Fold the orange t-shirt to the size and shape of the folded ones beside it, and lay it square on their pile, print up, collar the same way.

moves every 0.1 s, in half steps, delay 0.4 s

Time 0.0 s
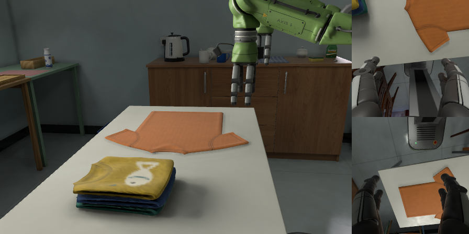C517 R576540543500600500468500405126t518426647i518574647m482574647r482426647e644505519 L541554465500600500532500595126t518574647i518426647m482426647r482574647e606509427

hold
B503500498
B512498495
R500500500 L500500500 B525496489
B537494484
B546493479
B553492477
B557492475
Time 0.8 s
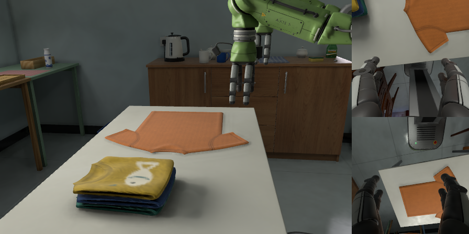C517 R576539544500600500468500405126t518426647i518574647m482574647r482426647e642505519 L541554466500600500532500595126t518574647i518426647m482426647r482574647e604509428

B556492475
B552492477
B545493480
B537494483
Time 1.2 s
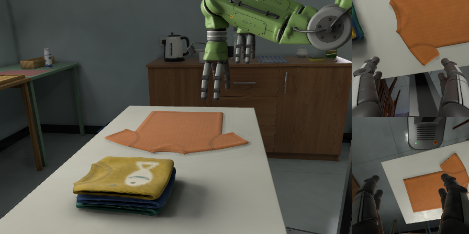C517 R563540556500600500462500407126t518426647i518574647m482574647r482426647e629505528 L524554480500600500537500593126t518574647i518426647m482426647r482574647e586509438

B525496488
B514498494
hold
hold
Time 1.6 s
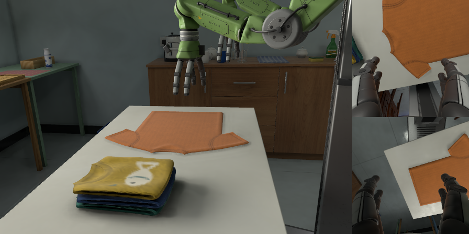C517 R548540573500600500456500410126t518426647i518574647m482574647r482426647e614505538 L503554500500600500544500590126t518574647i518426647m482426647r482574647e565509452

hold
hold
hold
hold
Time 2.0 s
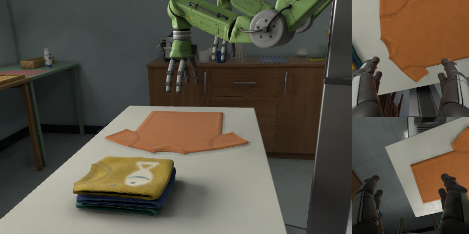C517 R545540577500600500454500411126t518426647i518574647m482574647r482426647e609505542 L499554504500600500546500589126t518574647i518426647m482426647r482574647e558509456

hold
hold
hold
hold
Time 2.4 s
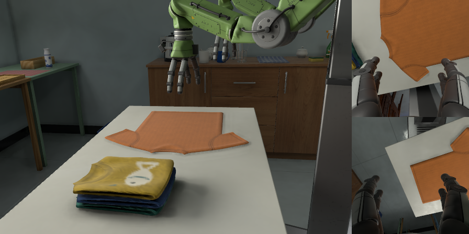C517 R546540576500600500454500411126t518426647i518574647m482574647r482426647e609505542 L500554504500600500546500589126t518574647i518426647m482426647r482574647e558509457

R503506499e500506500 L503506499e500506500
R500520500e500522500 L500520500e500522500
R500538500e500538500 L500538500e500538500
R500550500e500548500 L500550500e500548500
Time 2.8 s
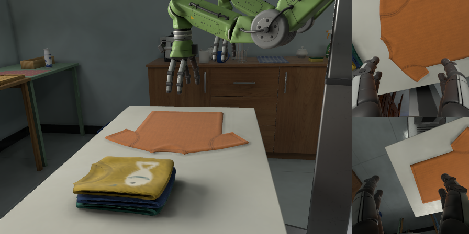C517 R546540576500600500454500411126t518426647i518574647m482574647r482426647e609505542 L500554504500600500546500589126t518574647i518426647m482426647r482574647e558509457

R500552500e500552500 L500552500e500550500
R501548498e500550500 L501548498e500548500
R503536499e500540500 L501536498e500542500
R503520499e500522500 L503520499e500526500
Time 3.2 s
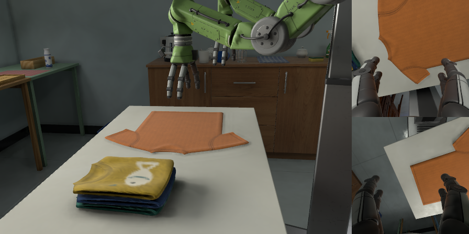C517 R546545576500600500454500411126t518426647i518574647m482574647r482426647e609509542 L500560504500600500546500589126t518574647i518426647m482426647r482574647e558513457

hold
hold
hold
hold
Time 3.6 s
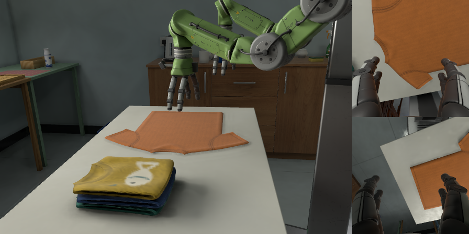C517 R546554576500600500454500411126t518426647i518574647m482574647r482426647e609519542 L500569504500600500546500589126t518574647i518426647m482426647r482574647e558523457

R501504498500494500500t500504500i500496500m500496500r500504500 L507502498500494500500t500496500i500504500m500504500r500496500
R499510497500486500500t500509500i500491500m500491500r500509500 L512506495500486500500t500490500i500510500m500510500r500490500
R497512497500480500500t500512500i500489500m500489500r500511500 L516508495500480500500t500488500i500512500m500512500r500488500e509518492
R497514497500478500500t500510500i500489500m500489500r500511500 L518508495500478500500t500490500i500511500m500511500r500489500
R499514497500476500500t500507500i500489500m500489500r500511500 L520508496500478500500t500493500i500511500m500511500r500489500
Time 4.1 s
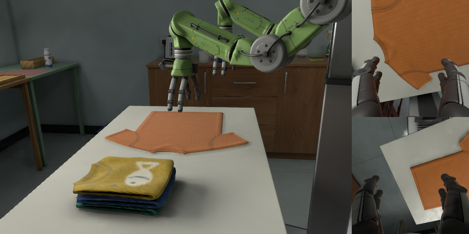C517 R546555576500600500454500411126t518426647i518574647m482574647r482426647e609520542 L500569504500600500546500589126t518574647i518426647m482426647r482574647e558524457

R499514496500476500500t500505500i500489500m500489500r500511500 L521508494500476500500t500495500i500511500m500511500r500489500
R497518495500474500500t500505500i500489500m500489500r500511500 L523512493500472500500t500495500i500511500m500511500r500489500
R497518495499472502500t500506500i500489500m500489500r500511500 L525512493500472500500t500494500i500511500m500511500r500489500
R497520497499468502500t500507500i500489500m500489500r500511500 L527512494500470500500t500493500i500511500m500511500r500489500
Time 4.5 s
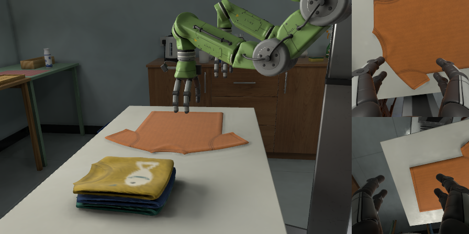C517 R545557576500600500464500407110t518437647i518563647m482563647r482437647e609521542 L502570503500600500536500593109t518563647i518437647m482437647r482563647e560527455

R495520496502468501500t500508500i500489500m500489500r500511500 L527512494500468500500t500492500i500511500m500511500r500489500
R496522494502466501500t500509500i500489500m500489500r500511500 L527514494501466498500t500491500i500512500m500512500r500488500
R497522495500466500500t500509500i500488500m500488500r500512500 L528514492501466498500t500491500i500512500m500512500r500488500
R496522494500464500500t500509500i500488500m500488500r500512500 L530514493500464500500t500491500i500512500m500512500r500488500
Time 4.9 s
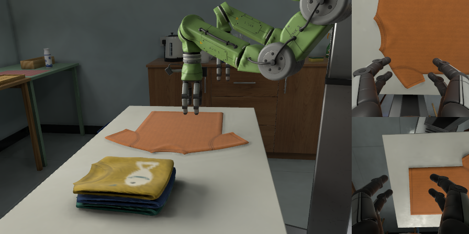C517 R545561575500600500484500401087t518446647i518548647m482548647r482452647e609523542 L507573502500600500516500599086t518554647i518452647m482452647r482548647e563529452

R496524494500464500500t500509500i500488500m500488500r500512500 L532514493500464500500t500491500i500506500m500506500r500495500
R496524494499462502500t500512500i500494500m500494500r500506500 L532514493500462500500t500488500i500506500m500506500r500494500
R497526495499462502500t500512500i500495500m500495500r500505500 L532514491500462500500t500488500
R495524496500462500500t500506499i500497499m500497499r500503499 L532514491498462499500t500497499i500507498m500507498r500492498
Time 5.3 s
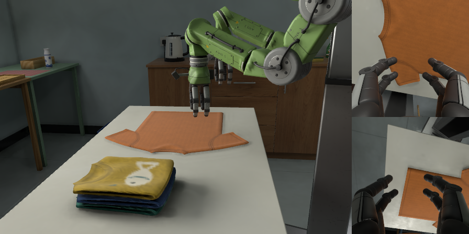C517 R544565574500600500508500400063t518456647i518535647m482535647r482465647e610525542 L513575501500600500492500600062t518544647i518466647m482466647r482534647e566532448

R496524494500462500500t500507498i500487496m500487496r500513496 L532516491499462497500t500489496i500519494m500519494r500481494
R496524494500462500500t500503500i500499500m500499500r500501500 L532516493501462498500t500497499i500502499m500502499r500498499
R496524494499462502500t500504499i500495499m500495499r500505499e507500498 L532516493500462500500t500491498i500507498m500507498r500493498e507504485
R495524496499462502500t500511497i500489496m500489496r500511496 L532514491500462500500t500502502i500490503m500490503r500510503
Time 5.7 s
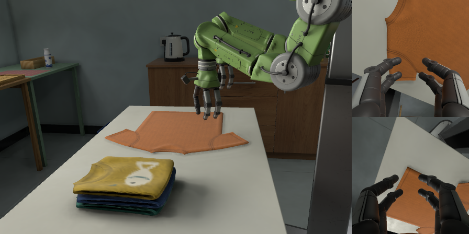C517 R543570573500600500535500406039t518470647i518525647m482525647r482475647e610527542 L519578499499600500465500594040t518530647i518474647m482474647r482526647e569534443

R497524497502462501500t500501501i500504501m500504501r500496501 L532514491500462500500
R497524495502464501500 L530514491500464500500
R496524494500466500500 L530514493501464498500
R495522496500466500500t500499500 L527514494501466498500
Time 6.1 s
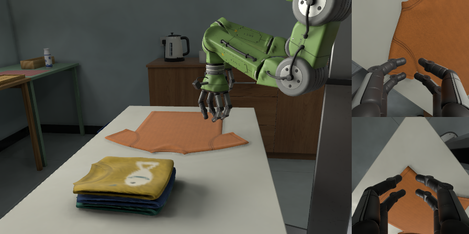C517 R541576572500600500559499419027t518476646i518519646m482519646r482481646e610528542 L526581498500600500441500581024t518523645i518483644m482483644r482517644e571536438

R495520496499466502500 L527514494500468500500
R497520497499468502500 L527512494500468500500
R497518497500472500500 L525512493500470500500
R497518497500474500500 L523510495501472498500
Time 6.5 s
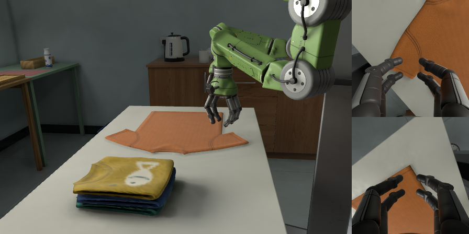C517 R541581571500600500578500438028t518477647i518522646m482522646r482478646e611529542 L532584496500600500422500562033t518525647i518476646m482476646r482524646e572537432

R497518497500474500500 L523510495501474498500
R499516497499476502500 L520510496500476500500
R497512497501478503500 L518508495500478500500
R499512497502480501500 L516506497500480500500
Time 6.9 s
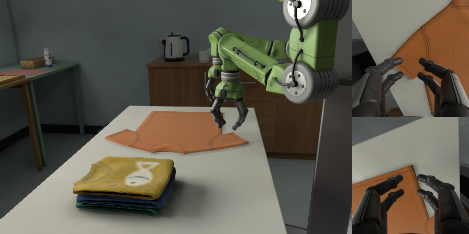C517 R540585571500600500590500457029t518477646i518523647m482523647r482477647e610530543 L538587495500600500410500543033t518525647i518475646m482475646r482525646e571538427

R499510497500482500500 L516506497500482500500
R498506499
hold
R500500500500500500500 L500500500
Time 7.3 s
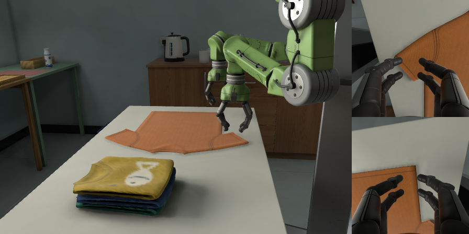C517 R539588570500600500596500472029t518477646i518523647m482523647r482477647e611530543 L541589494500600500404500528033t518525647i518475646m482475646r482525646e570538423

hold
R503502499 L503502499
R502508501 L503506499
R502514501 L502514501
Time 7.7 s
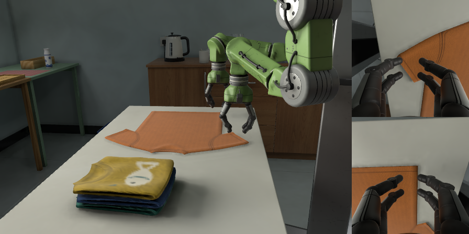C517 R538590570500600500598500482029t518477646i518523647m482523647r482477647e610531543 L544590494500600500402500518033t518525647i518475646m482475646r482525646e568538422

R502520501 L502520501
R502524501 L503524499
R502524501 L503524499
R501524503 L504526499
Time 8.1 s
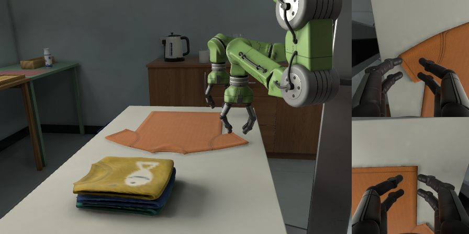C517 R539591570500600500598500482029t518477646i518523647m482523647r482477647e610531543 L544591494500600500402500518033t518525647i518475646m482475646r482525646e568538421

R501522503 L503522499
R502518501 L503518499
hold
hold
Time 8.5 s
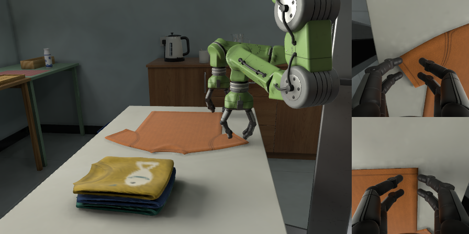C517 R539596570500600500598500482029t518477646i518523647m482523647r482477647e611532543 L544596493500600500402500518033t518525647i518475646m482475646r482525646e568539421

R500500500 L500500500
hold
hold
R500502500
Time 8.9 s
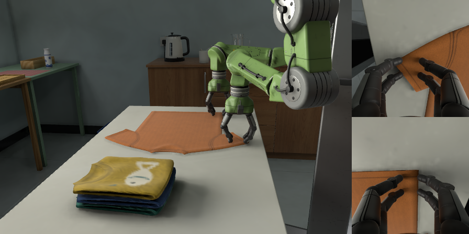C517 R539599570500600500598500482029t518477646i518523647m482523647r482477647e611534543 L545599493500600500402500519033t518525647i518475646m482475646r482525646e568540420

R502504501 L500502500
R502506501 L500504500
R500506500
R500506500
Rt500499500 L500502500
R502506501 L500504500
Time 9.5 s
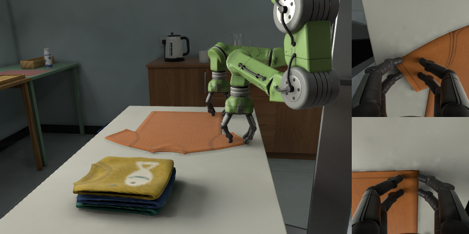C517 R539599570500600500598500482029t518477646i518523647m482523647r482477647e611534543 L545599493500600500402500519033t518525647i518475646m482475646r482525646e568540420

hold
Rr500498501
Rt500498501
L500504500
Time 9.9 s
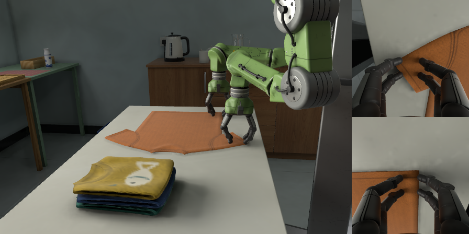C517 R539600570500600500598500482029t518478646i518523647m482523647r482478646e611534543 L545600493500600500402500519033t518525647i518475646m482475646r482524646e568540420

hold
Rt500498501r500497501
Lm500499500r500501500
Lr500501501
Li500499500
Rt500501501i500498500m500498500r500500501 Lt500498500i500501500m500502500r500499500
R500506500t500504499i500493498m500493498r500506499 Lt500495498i500508498m500508498r500493498
Rt500510497i500485495m500485495r500514496 L497504501t500489497i500517495m500517495r500484495
R498506499t500517494i500476491m500476491r500523491 L496502501t500481493i500527489m500527489r500473489
R497506501t500518492i500475488m500475488r500526488 L494502500t500477490i500531484m500531484r500469484
R497504501t500513495i500483492m500482492r500518492 L496502501t500483493i500521490m500521490r500478490
R497504501t500509497i500489496m500488495r500513495 L496502501t500489497i500514495m500516494r500484494
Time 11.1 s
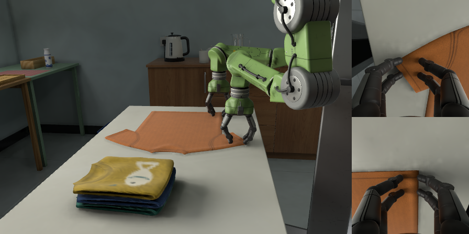C517 R539600570499600500598501482026t518479647i518521646m482521646r482479646e611534543 L545600493499600500402499518030t518523646i518477646m482477646r482523646e568540420

R496504501t500508498i500490497m500489496r500512496 L496502501t500490497i500513495m500514495r500485495
R496506501t500510496i500486494m500485494r500515493 L495504503t500487495i500516493m500518492r500482492
R496506501t500512495i500484493m500483493r500518492 L493506502t500488495m500517492r500483492
R496506501t500514493i500480490m500479490r500521489 L493506502t500486494i500519491m500521490r500480490
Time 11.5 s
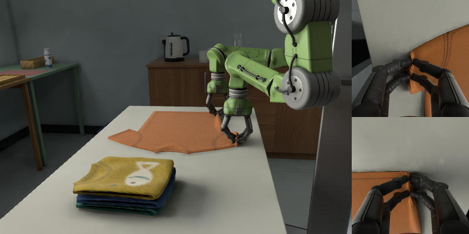C517 R538601570500600500598500482000t518490643i518506641m482507642r482492642e610534543 L544601493500600500402500518000t518511642i518494640m482492641r482508641e569540421

R496508501t500517492i500477488m500476487r500525487 L493506502t500484493i500522489m500523488r500478488
R496506501t500519490i500474485m500473484r500528484 L494506500t500482491i500525486m500526485r500474485
R497506501t500521489i500472483m500471483r500530482 L494506500t500479489i500529483m500529482r500471482
R497508501t500522488i500471482m500470482r500531481 L494506500t500479488m500530481r500470481
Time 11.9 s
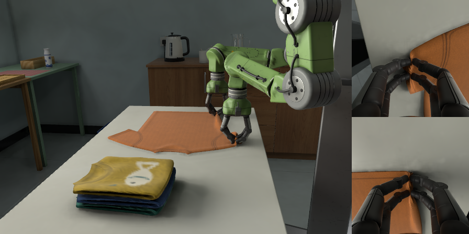C517 R537600570500600500598500482000t518491644i518507642m482508643r482492643e609534543 L543601494500600500402500518000t518510643i518493642m482492643r482508643e570540422

R497506501
Rm500470481 L498504499i500530482
Ri500470482
hold
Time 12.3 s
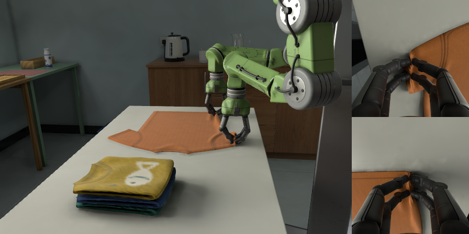C517 R537600570500600500598500481000t518491644i518507643m482507643r482492643e608535544 L542600494499600500402499518000t518509644i518493642m482492643r482508643e570540423

L500506500
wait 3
L498504499
hold
hold
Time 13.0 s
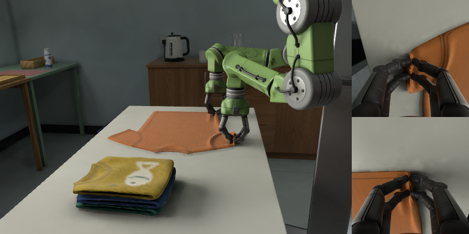C517 R536600570500600500598500481000t518491644i518507643m482507643r482492644e608535544 L541600494499600500402499518000t519509644i518493642m482492643r482508643e570540423

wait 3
R500504500 L500496500499500497500
R500500500 L500488500
R499496502r500531480 L497480501501498498500
R497494501 L495474503t500478487
R497492501t500523487 L493472502
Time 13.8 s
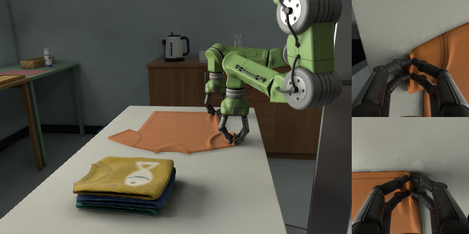C517 R536600570500600500598500481000t518491644i518507643m482507643r482492644e608535544 L541600494499600500402499518000t519509644i518493642m482492643r482508643e571540423

R497490501 L493472502
R496488501 L489470503
R496488501m500469481 L487468502
R494488500 L482468503
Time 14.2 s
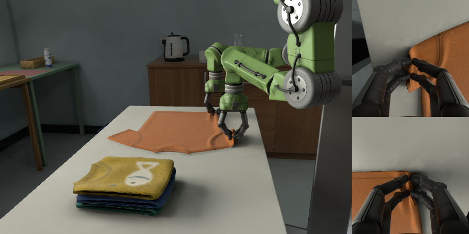C517 R536600571500600500598500482000t518491645i518506643m482507643r482492644e608534544 L541597494501600500402501518000t519509644i518494643m482492643r482508643e571540424

R493488502 L478468503
R489488503499498496500r500532480 L473468506499500496500
R487488502499498491500i500470481 L470468507498500493500
R485488501499500491500 L464468507497500491500
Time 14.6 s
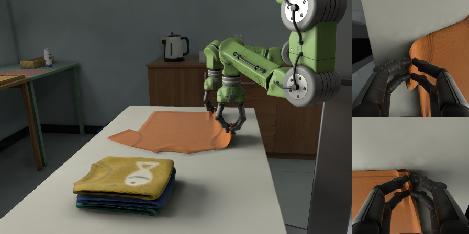C517 R535597571500600500598500482000t518491645i518506643m482507643r482492644e607534544 L538590494501600500402501518000t519509644i518494643m482492643r482508643e572540426

R486490504499500491500 L460470508497500491500
R484490505497500489500 L455474509497500491500
R482490503497500489500 L453476510497502491500
R480492504497500489500 L451480509497500489500
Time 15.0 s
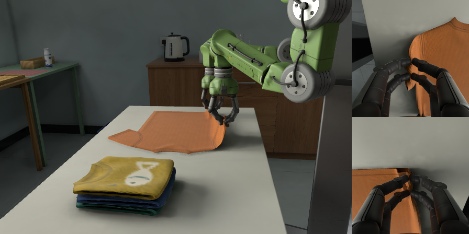C517 R533595571504600499598496482000t518491645i518506643m482507643r482491644e603533545 L532583496504600500402504518000t519509644i518494643m482492643r482508643e573539434

R480492504497500489500e474496508 L448482511499500489500e466464548
R478494503497500489500 L444486509499500489500
R478496503497500489500 L442490511499500491500
R478498503497500489500 L442496511497500491500
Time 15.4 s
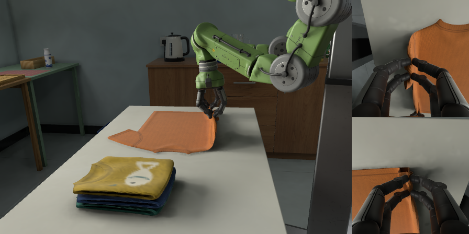C517 R529593572511599498598488482000t518491645i518506643m482507643r482491644e596531548 L523577497512599497402512518000t519509644i518493643m482492643r482507643e569535445

R480496504499500489500 L444498511497500491500
R480498504499500489500 L446502510499500491500
R480500504499500489500 L449506509499500491500
R480502502497500489500 L449512507499500491500
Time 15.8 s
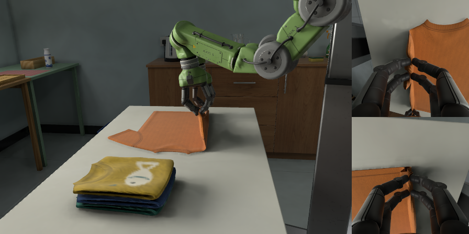C517 R525592573520598496596480483000t518491645i518506643m482507643r482492644e587530551 L511575500520598496404521518000t519509644i518493643m482492643r482507643e560528455

R482502503497500491500 L451514507499500491500
R484504503497500491500 L455518509499500491500
R486506504499500491500 L460520508499500491500
R487506502499500491500 L465522505499500491500
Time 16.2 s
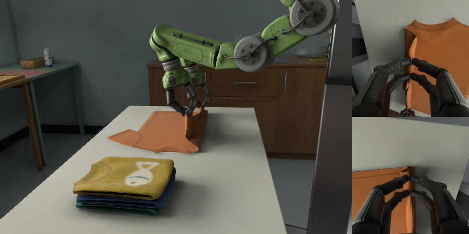C517 R521592574528596495594472483000t518491645i518506643m482507644r482492644e578528554 L500576502528596494406529517000t519509644i518493643m482492643r482507643e549524463

R489506501499500491500 L469524505499500491500
R491506501499500491500 L473526504498500493500
R491506501499500491500 L477526505498500493500
R494506500499500491500m500469480 L480526504500500494500
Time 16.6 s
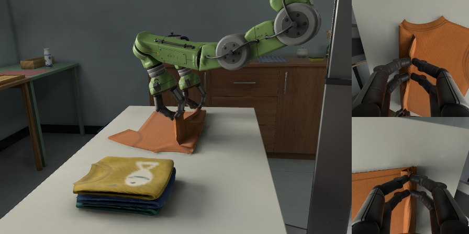C517 R517593574535594493592465484000t518491645i518506643m482507644r482492644e570525556 L491580503536593493408536517000t519509644i518493643m482492643r482507643e537523469

R496506501498500493500 L484526503500500494500
R496506501500500494500 L489526501500498494500
R497506501500500494500 L492524499499498496500
R498506499500500494500 L494522500499500496500
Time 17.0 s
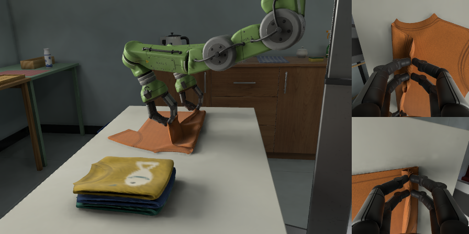C517 R515594575541591492589458484000t518491645i518506643m482507644r482492644e563524558 L485586504542590492411543516000t519509644i518493643m482492644r482507643e528524473

R500504500497500495500 L496520501499500496500
R500504500499500496500 L498518499499500496500
R502504501499500496500 L500516500499500496500
L502508501
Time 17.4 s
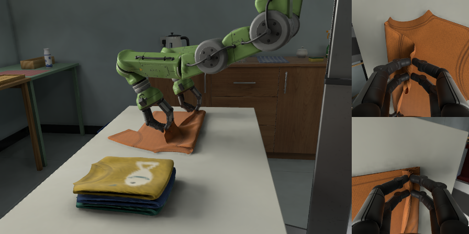C517 R514596575545589492587454484000t518491645i518506643m482507644r482492644e558523559 L483591505546588492413547516000t519509644i518493643m482492644r482507643e522527475

R503500499
L503498499
hold
hold
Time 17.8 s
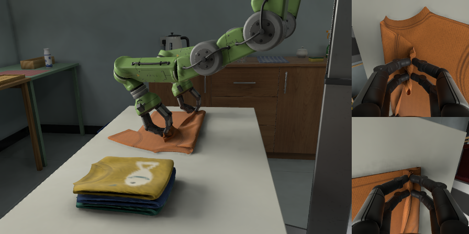C517 R514597575549587491585450485000t518491645i518506643m482507644r482492644e555522560 L482595505550586491415551515000t519509644i518493643m482492644r482507643e519528477

hold
hold
hold
R504498499
hold
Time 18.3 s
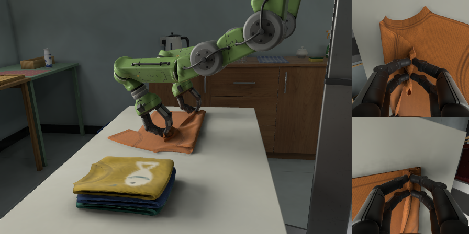C517 R514597575549587491585450485000t518491645i518506643m482507644r482492644e555522560 L482595505550586491415550515000t519509644i518493643m482492644r482507643e519528477

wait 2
R500498500t500520489i500473484m500472483r500529483 L500500500t500481490i500526485m500527484r500474485
R497498501501500503500t500507496i500489494m500488494r500513493 L497498501501500503500t500494496i500510495m500511494r500490495
R496496501501500504500t500492501i500509502m500508502r500493501 L496498501501500504500t500510501i500489502m500491501r500510502
R496496501502500507500t500486502i500516503m500516503r500485503 L496498501500500506500t500515503i500482504m500483503r500518504e503496499
R496496501501500509500t500485502i500519503m500518503r500483503 L496496501501500509500t500517503i500478504m500481503r500520504e504494499
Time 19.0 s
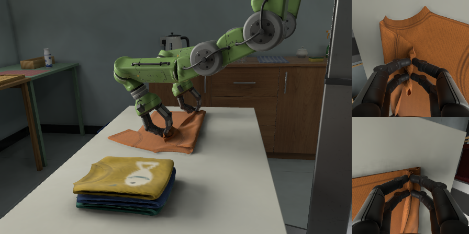C517 R514597575549587491585450485000t518491645i518506643m482507644r482492644e555522560 L482595505549586491415550515000t519509644i518493643m482492644r482507643e519528477

R494496500501500509500t500492501i500512502m500512502r500489502 L494496500501500509500t500509501i500487502m500488502r500513502
R493496502501500509500i500504500m500504500r500496500 L494496500501500509500t500502500i500496500m500496500r500504500
R493496502502500507500t500501500 L493498502502500507500
R494496500502500507500m500499500r500501500 L493496502502500507500
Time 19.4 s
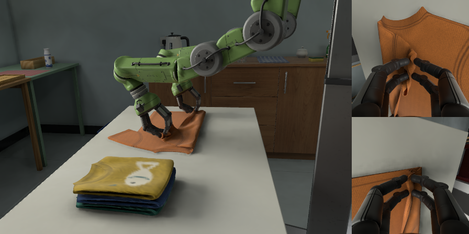C517 R513597575547588492587453484012t518484645i518512645m482513645r482487645e556522559 L480595505547588491414548516015t519517645i518486645m482486645r482514645e519528477

R494494500500500506500t500502499i500497499m500496499r500504499 L494496500502500507500
R496496501500500506500t500501500i500500501m500499500r500501500 L496498501502500507500
R499496502501500504500t500500501 L497498501500500506500
R500498500t500499501i500501501m500502501 L500498500
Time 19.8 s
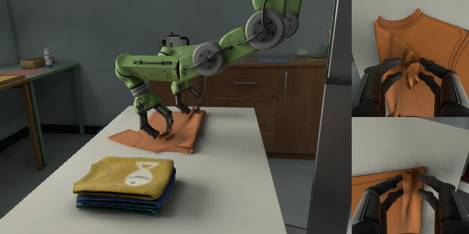C517 R511596575541591492589458484031t518476646i518523646m482523646r482476647e558523559 L479595506542590492411543516035t519525647i518474646m482475646r482526647e521528476

hold
Rm500501500
Rr500499500
hold
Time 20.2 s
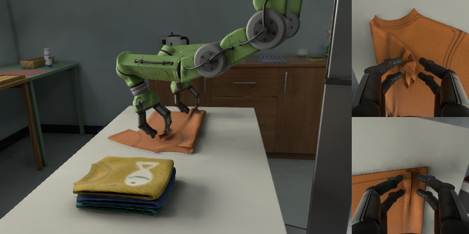C517 R510596576538592493591461484028t518478646i518522646m482522646r482478646e559524559 L477595506538592493409539517034t519525647i518474646m482475646r482526646e522529475

hold
hold
L504498499
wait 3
R504500499501500509500 L504498499502500507500t500506500i500494500m500494500r500506500
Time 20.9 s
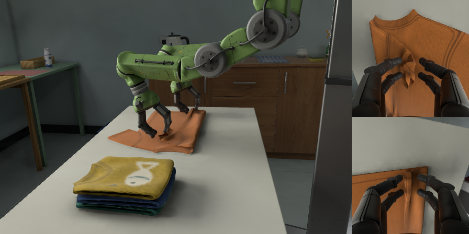C517 R509596576538592493591462484030t518477647i518523647m482523647r482477646e559524559 L477595506537592493409538516034t519525647i518474646m482475646r482526646e522529475

R507498498503500518500 L510498501503500516500t500507500m500493500
R509498499505500523500 L516500503505500523500
R511498499506500527500 L516500501506500527500i500497500r500503500
R511500497505500531500 L515502501505500531500
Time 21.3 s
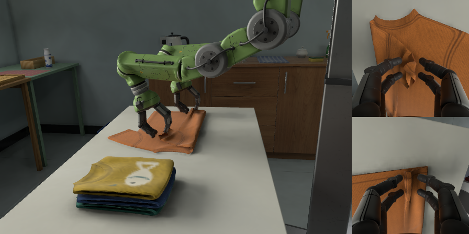C517 R509596576538592493591462484030t518477647i518523647m482523647r482477646e559524559 L477595506537592493409538516034t519525647i518474646m482475646r482526646e523529475

R509500497507500532500 L512504502507500532500
R507502498507500530500 L511506504507500530500
R507504498506500527500 L508506502506500527500
R506504500505500525500 L506506500505500525500
